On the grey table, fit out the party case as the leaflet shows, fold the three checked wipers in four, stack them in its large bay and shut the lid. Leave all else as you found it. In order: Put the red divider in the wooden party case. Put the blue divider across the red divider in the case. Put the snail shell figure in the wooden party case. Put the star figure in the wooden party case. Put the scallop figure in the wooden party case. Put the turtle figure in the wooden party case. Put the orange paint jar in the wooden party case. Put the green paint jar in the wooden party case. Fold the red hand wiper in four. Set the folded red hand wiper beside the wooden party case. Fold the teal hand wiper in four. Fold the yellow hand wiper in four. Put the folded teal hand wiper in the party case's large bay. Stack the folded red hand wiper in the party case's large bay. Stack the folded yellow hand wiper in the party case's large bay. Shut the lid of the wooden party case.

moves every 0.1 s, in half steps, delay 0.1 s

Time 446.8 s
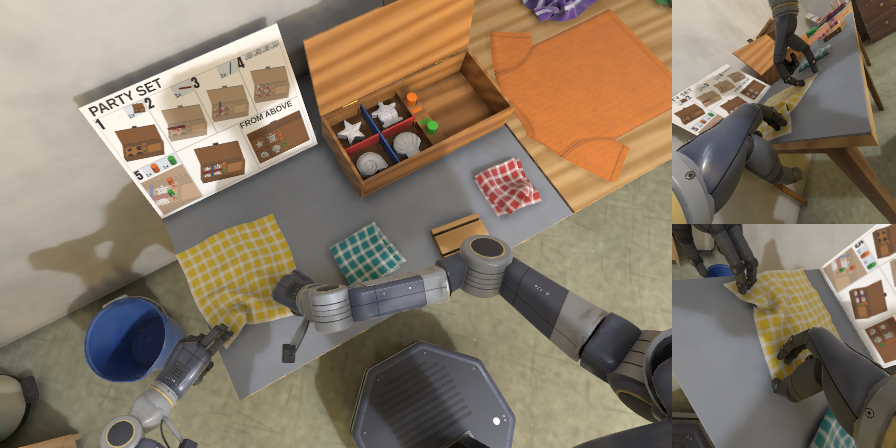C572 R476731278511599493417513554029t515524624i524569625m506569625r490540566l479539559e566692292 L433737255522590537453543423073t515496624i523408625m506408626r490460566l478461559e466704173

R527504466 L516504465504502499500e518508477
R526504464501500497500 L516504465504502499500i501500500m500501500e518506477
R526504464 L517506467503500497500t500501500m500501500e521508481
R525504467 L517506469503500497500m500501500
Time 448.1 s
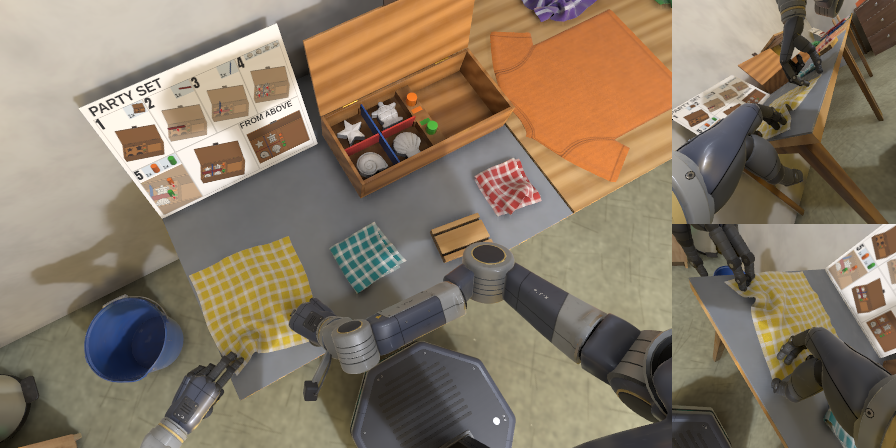C572 R485731264509599494417511554030t515524624i523570626m506569625r490540566l479539559e570698290 L439739241526586545456552427079t515499624i524405625m506406625r490460566l478461559e477709165

R519506469502500499500t500498501i501502500m500502501e499504496 L512506471503500497500
R518508471506500506500 L505504475501500497500i500503501
R517510476511500513500t501497500i501504499m500503500 L500502481501500497500i500504501
R519510479512500517500 L496502482502500499500m499502501
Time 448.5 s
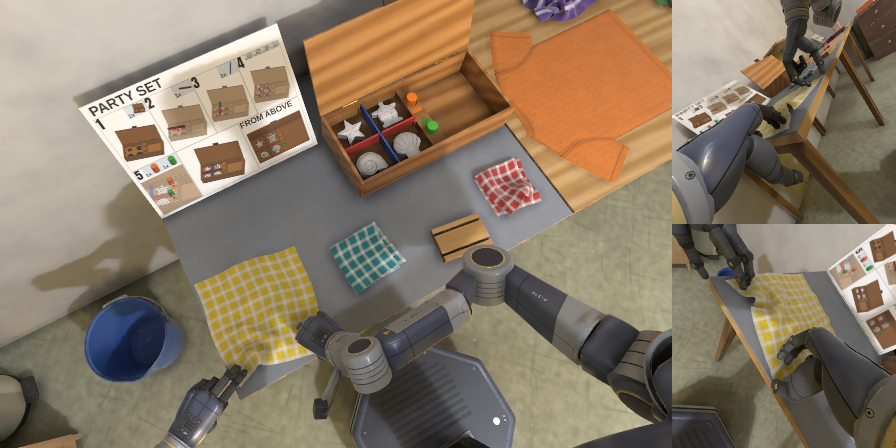C572 R488732258506600496416507554033t514523625i524571626m506570626r490540566l479539559e570699290 L441739235528583548457555429081t515500624i524404625m507405625r490460566l478461559e480711163

R519512479512500519500t500498500i500504500m500503500 L496504482502500499500i500505501
R516512478516500522500t500497500i500504500m500504500 L496504482
R516514478517500526500t500495500i500505500m500506500 L497502484500502500500m500503500
R515516481517500528500i500504500m500506501 L494502487i500506500
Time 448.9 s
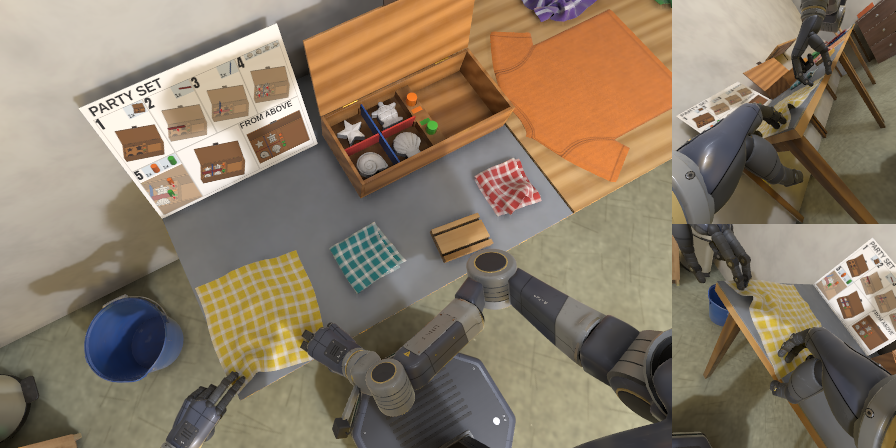C572 R491733255490599507417488554040t515520624i524576625m506574625r490540566l479539559e575704289 L440740232529582549457557430081t515500624i524404626m506404626r490460566l478461559e480711162

R515516481519500527500t500496500m500506501e522518495 L493502492500500500500m500504500
R513516481519498527500t500497500m500505501 L494502494i500506500
R511516482517498528500t500495500i499503500m500505500 L494502494m500503500
R512516484517500528500 L494502494
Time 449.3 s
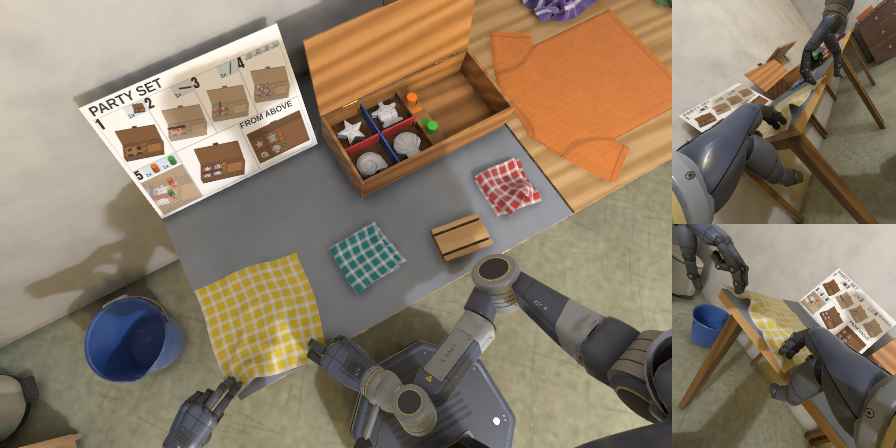C572 R493735251470593521422463550051t515515624i524580625m506583625r490540566l479539559e580708287 L439740230530581550457558431080t515500624i524405625m506405626r490460566l478461559e479710162

R510516484517500528500 L496502493i500505501
R507510489512500517500m500498500
Rm500497500 L499502498
hold
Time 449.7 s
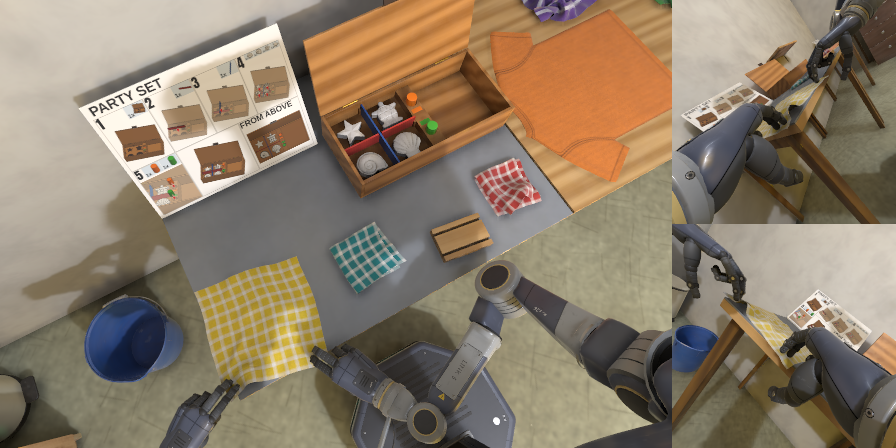C572 R494738249454583531430444545058t515512624i523584625m506586625r490540566l479539559e582711285 L437740229530581550457558431080t515500624i524405625m506406625r490460566l478461559e478709162

Ri501497500m500497500 Li499506501
Rm500496500
hold
R505500496i500497500m500495500 L499504498m500501499
R506502494 L497504497e494492496
R508502491 L497502497
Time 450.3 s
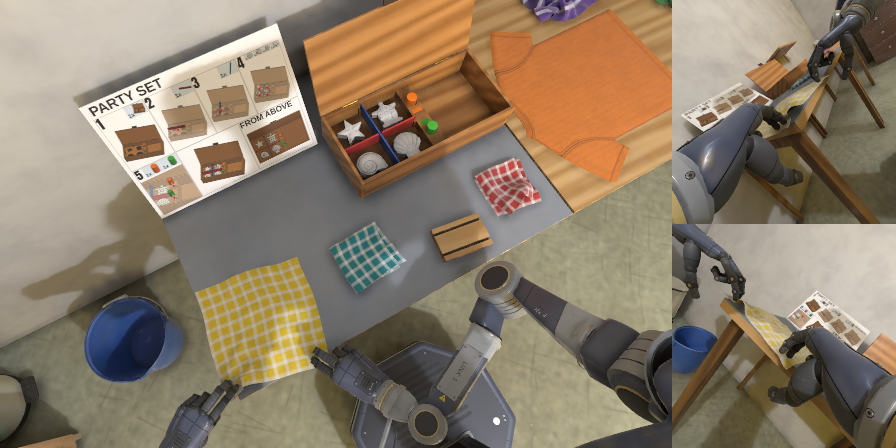C572 R494738248453583531430444545057t515511624i524582625m506584626r490540566l479539559e582712285 L437740229530581550457558431079t515500624i524405625m506407625r490460566l478461559e478709162

R506502494 L496502495m500499500
R504502494i500501500m500495499 Li499507501m500498501
Lt500499500i499504500m500501500
R504496499501500502500 L503494501500500500500t500494500m500504500r500499499l501500499
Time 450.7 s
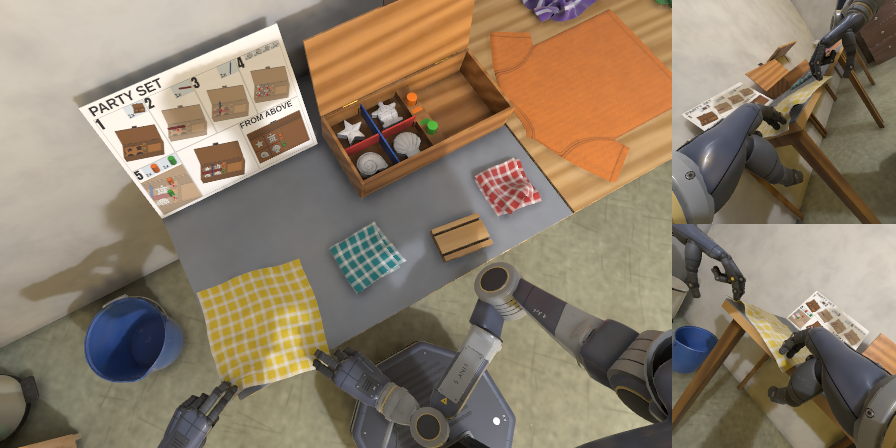C572 R495738247453583531430444545056t515511624i524581625m506583625r490540566l479539559e582712284 L436740228530581550457558431080t515500624i524405625m506406625r490460566l478461559e477708162

R503492501501500504500e496494506 L503488503502500499500t500497500i500501500m500503500r500499500l501500500
R497494505502500506500m500497500 L506490506504500499500t500495500i500503500m500502500
R492496509504500507500m500502500 L508494506506500498500t500498500i501504500m500502500l500500501
R488500510507500508500 L510496505505500496500t500497500i500502500
